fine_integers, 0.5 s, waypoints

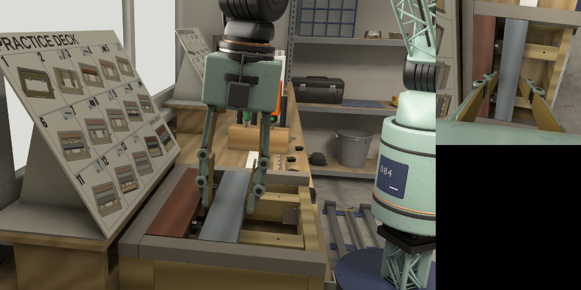R 883 376 99, 7 -4 -100, -86 50 -7, 65. Base. Camera 1155 1000 388, -35 -89 -28, -93 36 3
88258,37561,9911,-15536,26840,-988,6452,0,0,0

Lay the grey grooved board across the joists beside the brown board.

88692,36704,11235,-15248,26138,-2701,6451,4,-1,0
